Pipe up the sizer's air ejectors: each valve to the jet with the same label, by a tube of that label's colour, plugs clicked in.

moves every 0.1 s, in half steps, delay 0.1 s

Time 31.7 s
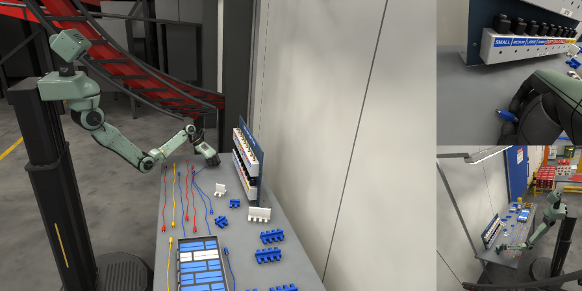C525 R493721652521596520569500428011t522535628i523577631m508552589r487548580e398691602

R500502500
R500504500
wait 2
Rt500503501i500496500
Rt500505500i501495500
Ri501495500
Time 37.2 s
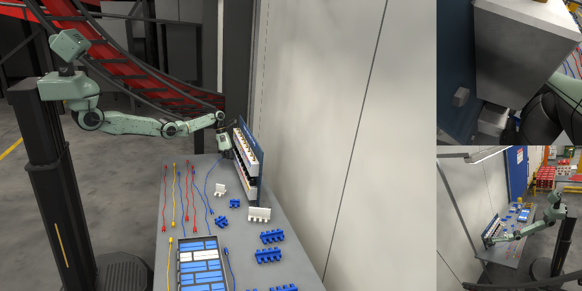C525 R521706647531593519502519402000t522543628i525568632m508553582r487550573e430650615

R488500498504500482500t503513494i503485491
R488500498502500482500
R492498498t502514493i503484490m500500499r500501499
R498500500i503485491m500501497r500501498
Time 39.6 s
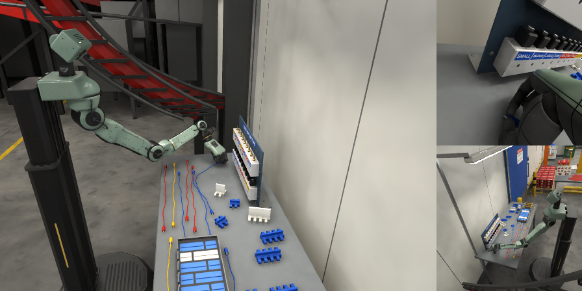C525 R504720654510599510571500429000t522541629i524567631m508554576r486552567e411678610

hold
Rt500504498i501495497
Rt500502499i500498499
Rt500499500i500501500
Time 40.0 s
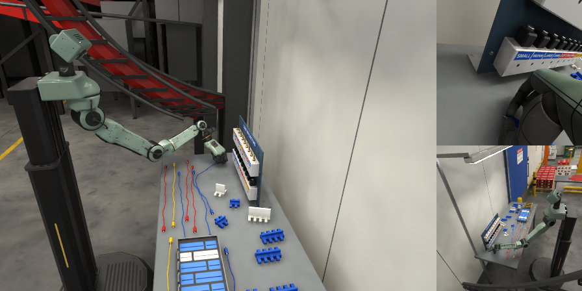C525 R504720654510599510571500429000t522541629i524567631m508554576r486552567e410678610

hold
Rt500499500i500501500
Rt500499500i500501500
Rt500497500i499503500
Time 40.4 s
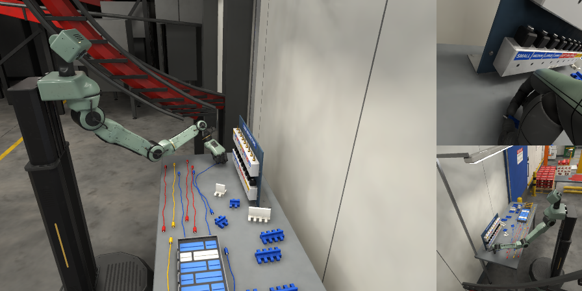C525 R504720654510599510571500429002t522540629i524568631m508554576r486552567e410678610

Rt500494500i499508500m500499503r500499503
Rt500493500i499509499m500499507r500499506
Rt500496500r500499506
Rt500499500m500500507r500499507
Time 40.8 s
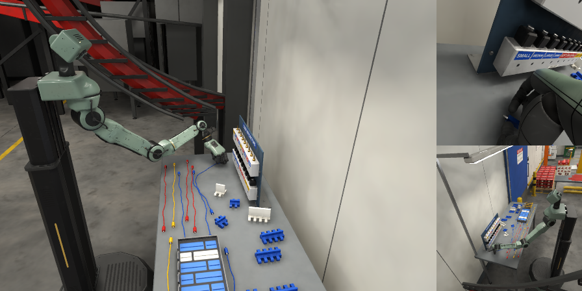C525 R504720654510599510571500429012t522534629i523576631m508553581r486551572e410678610

Rt500502500m500500506r501499506
Rm499499506r501498505
Rt500501500
Rm500500502
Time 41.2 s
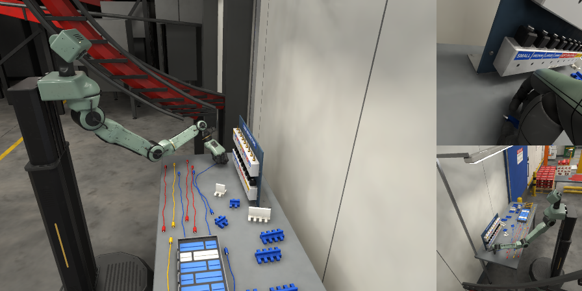C525 R504720654510599510571500429011t522535629i523578631m508552589r487549579e410678610

R494502494506496494500m500500501r500500501
R488504486512492488500
R486506480514490486500
R488504484514492488500
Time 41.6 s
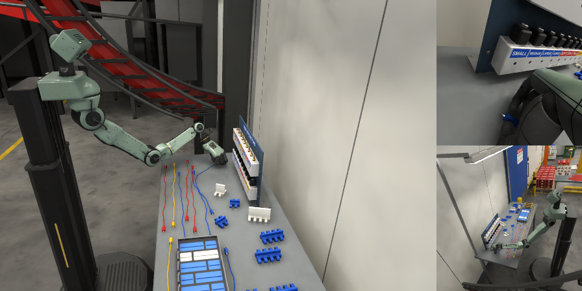C525 R503721652515597516573500432011t522535629i523578631m508552589r487549580e407683606

R492504490508494494500
R498504496502498498500
R500502500
hold
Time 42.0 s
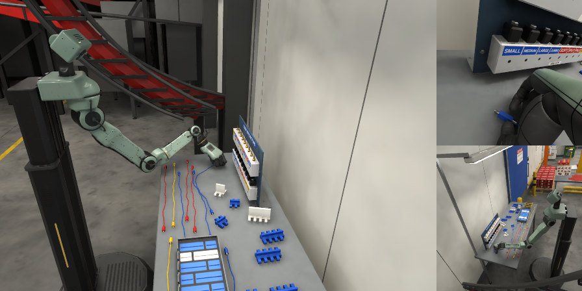C525 R502721651519596522576500435011t522535629i523578631m508552590r487549580e402690601

Rt500501500i500498500
Rt500504500i500495500
Ri501495500
Ri501495500
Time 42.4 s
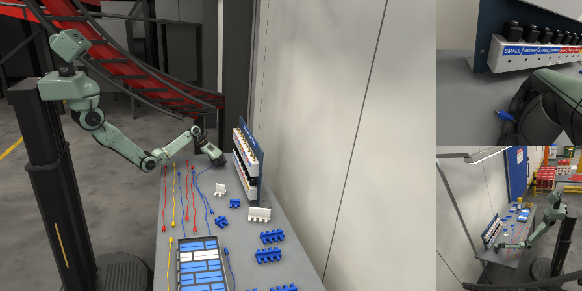C525 R502721651519596522576500435007t522537629i524575631m508552590r487549580e402690601

Rt500502500i501495500
Ri500495500
Rt500502500i500495500
Rt500499500i500498499
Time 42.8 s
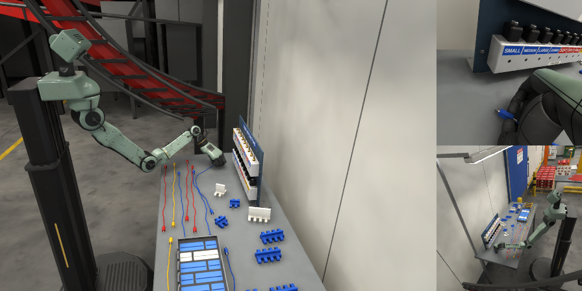C525 R502721651519596522576500435002t522540629i524570631m508552590r487549580e402690601

R500500500t500501499i500497498m500500498r500500498
R500482500t500504498i501495497m500500497r500500497
R500460500502502500500i501496498m500500496r500500496
R492440494506514502500m500500497
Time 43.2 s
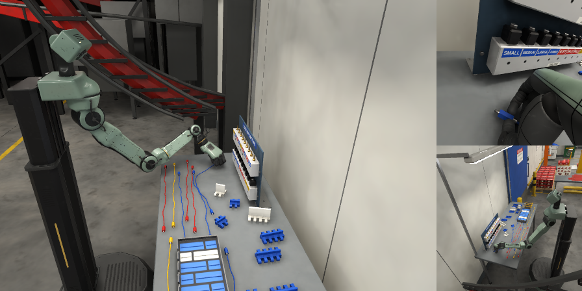C525 R502719651519596522576500434002t522539628i525568630m508552587r487549578e402689601

R484430488510530504500
R482436484514544506500t501504499i500497499m500500499r500501499
R486448482516552508500i500496499m500500499
R502468482514556506500t501504499m500500498r500501498
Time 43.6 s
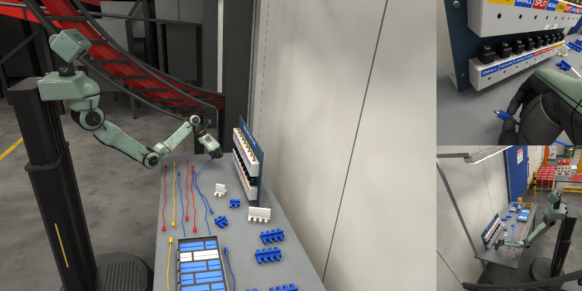C525 R498704648523594526552511415000t522541628i525568630m508552585r487549575e407684605

R522486482512558506500t501505498i501495498
R540502487510550504500t501506497i501494497m500500498r500500498
R552512493506536502500t501507497i501493497m500500498r500500498
R550518497502520502500m500501498
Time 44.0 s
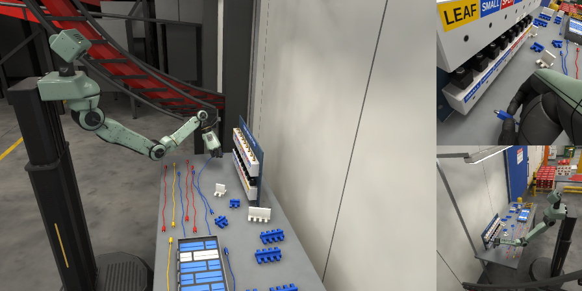C525 R505703645529593524521518404000t522541628i525567631m508552583r487550573e414676609

R540518501t501508497i502492496m500501498r500501498
R522512502
Rt501510496i502490495m500500498r500501498
Rm500500498
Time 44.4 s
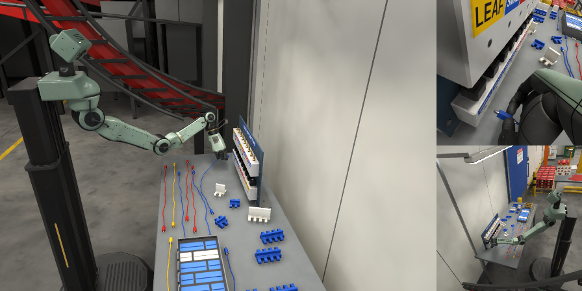C525 R512706645529593522515519403000t523542628i525567631m508553580r487551571e420668610

R500500500t501507497i501493496m500500497r499501497
Rt501505498i501494497m500501497
hold
Rr500500499
R508500502500498502500
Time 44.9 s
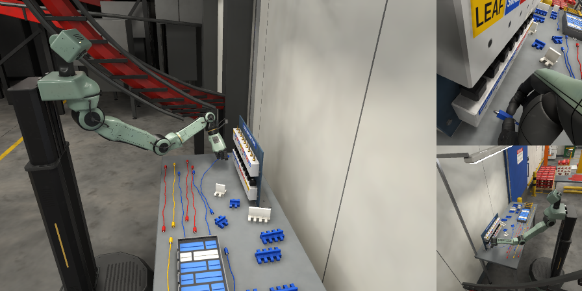C525 R512706645529593522515519403000t523541629i525567632m508554576r486552568e420669610

R518498502500496506500
R520498502
R516500500
R512498502
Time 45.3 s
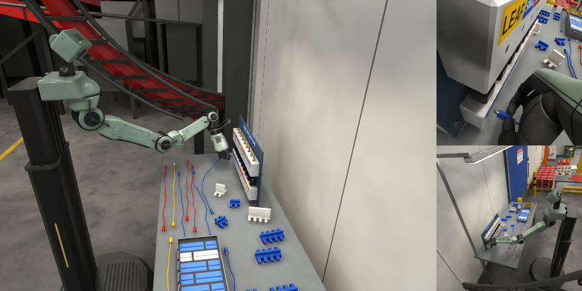C525 R516706645526594523516519403000t523541629i525567632m508554576r486552567e424664611

R508498502
R506498502t501507497i501493496
Rt501508497i501492495
Rt501509496i501491494
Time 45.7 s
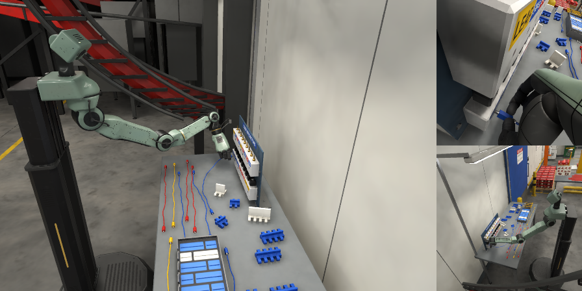C525 R517706645526594523516519403000t522542629i525567632m508554576r486552567e424663611

Rt502510496i502490494
Rt502511495i502489493
Rt502513494i503486492
R504498504500504506500t503519489i504481487r500500501
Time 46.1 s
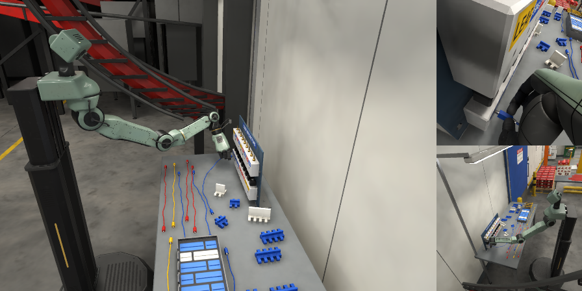C525 R517706645526594523516519403000t522542629i524567632m508554576r486552567e424663611

R504496504498508510500t503520489i504480487m500499501
R508494506498506508500t503521489i504479486
R508496504
R508498502t504521488i505478485
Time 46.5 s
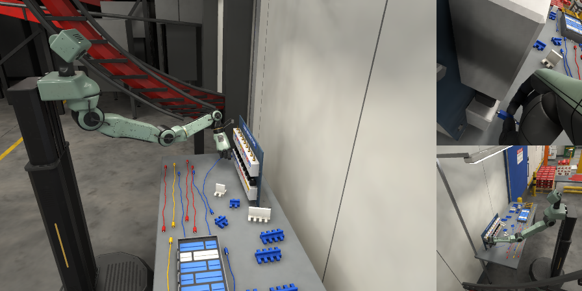C525 R517706646522595521511519402000t522543629i524567632m508553577r486552568e428656613

hold
Rt504522487i505477484
hold
Rt505523486i506476482
R510500504
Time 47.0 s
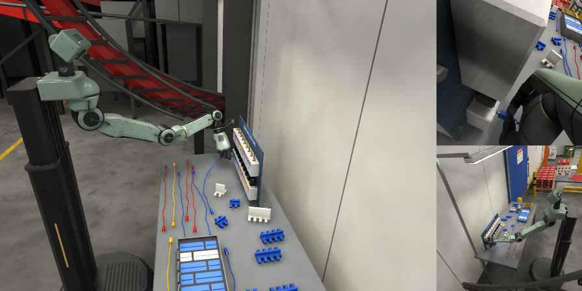C525 R517706646522595521511519402000t522543629i525567632m508553577r486552568e428656613

R514500506
R514500504t505524485i506475481m500501499r500500499
hold
hold
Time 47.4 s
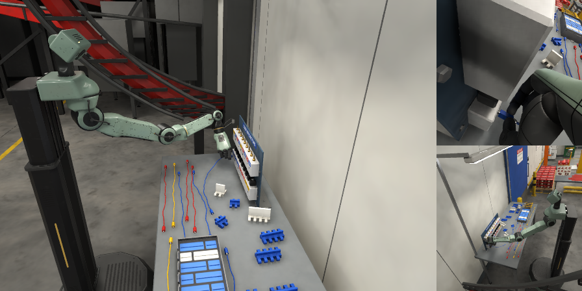C525 R517706646522595521511519402000t522543629i524568632m508554577r486552568e429654614

R516498504
R518498506
R518500506
hold
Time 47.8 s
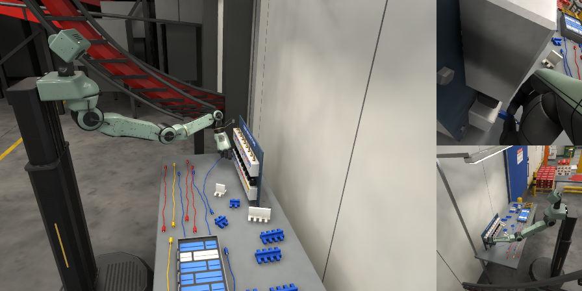C525 R518706646522595520511519402000t521543629i524568632m508554576r486552567e429653614

hold
R520500506
R522500506
hold
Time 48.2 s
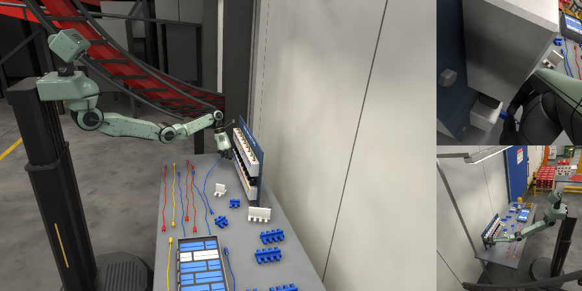C525 R519706646522595521511519402000t521543628i524568632m508554576r486552567e430652614

hold
R510500504t504519489i505480487
R504500502t501507497i501492496
R502500500t500499500i500500501
